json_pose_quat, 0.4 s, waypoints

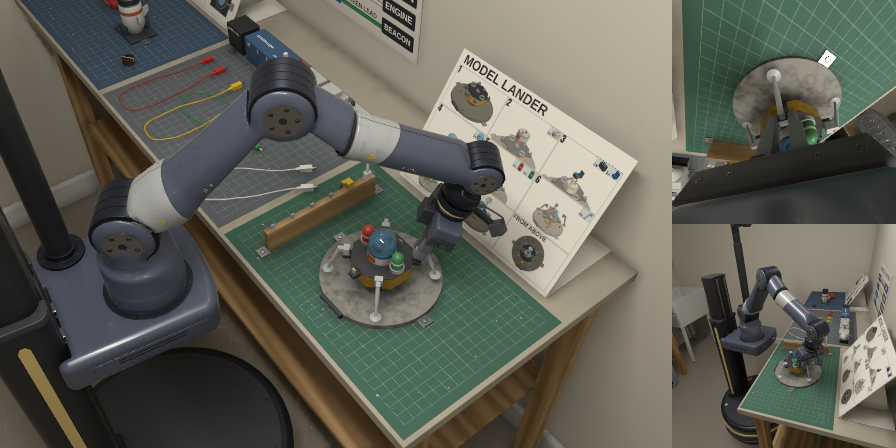R 513 -219 97, -27 21 -94, -60 -80 0, 14. Base. Camera -36 -890 1096, 33 59 -74, 87 -49 -1
{"arm": {"position": [0.513, -0.219, 0.097], "rotation": [0.055, -0.934, 0.313, 0.166], "gripper": 0.014}, "base": [0.000, 0.000, 0.000]}

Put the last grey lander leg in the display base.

{"arm": {"position": [0.513, -0.219, 0.087], "rotation": [0.057, -0.935, 0.309, 0.165], "gripper": 0.000}, "base": [0.001, 0.000, 0.000]}
